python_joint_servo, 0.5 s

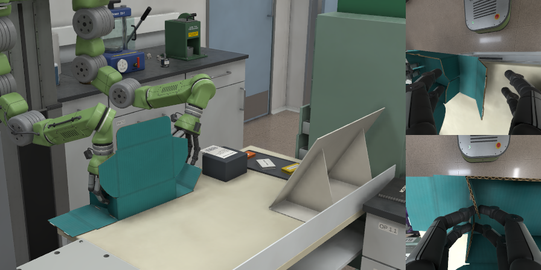R joints -12 -4 41 75 123 144 47, 485 -109 864, 1 0 -100, 2 100 0, 0, tips 19 1 141, 18 15 143, -18 4 142, -18 -10 142. L joints 18 -10 59 57 143 155 12, 474 211 903, -4 -47 -88, 7 88 -47, 116, tips 19 66 147, 18 -66 146, -18 -66 147, -18 65 147. Torso joints 735. Base. Camera 1729 -1087 1607, -62 71 -33, 75 66 0
right.servo_j([-0.216, -0.078, 0.708, 1.310, 2.150, 2.509, 0.817])
right.gripper.move(0.000)
right.move_thumb(0.019, 0.001, 0.141)
right.move_index(0.018, 0.015, 0.143)
right.move_middle(-0.018, 0.004, 0.142)
right.move_ring(-0.018, -0.010, 0.142)
left.servo_j([0.313, -0.173, 1.030, 1.002, 2.494, 2.699, 0.209])
left.gripper.move(0.116)
left.move_thumb(0.019, 0.066, 0.147)
left.move_index(0.018, -0.066, 0.146)
left.move_middle(-0.018, -0.066, 0.147)
left.move_ring(-0.018, 0.065, 0.147)
torso.move(0.735)
base.move(0.000, 0.000, 0.000)

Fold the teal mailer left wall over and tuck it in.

right.servo_j([-0.218, -0.078, 0.691, 1.312, 2.160, 2.494, 0.831])
right.move_thumb(0.019, 0.009, 0.137)
right.move_index(0.018, 0.010, 0.142)
right.move_middle(-0.018, -0.008, 0.135)
right.move_ring(-0.018, 0.003, 0.137)
left.servo_j([0.348, -0.051, 0.824, 0.962, 2.739, 2.634, 0.257])
left.gripper.move(0.105)
left.move_thumb(0.019, 0.061, 0.147)
left.move_index(0.018, -0.060, 0.146)
left.move_middle(-0.018, -0.060, 0.147)
left.move_ring(-0.018, 0.059, 0.147)
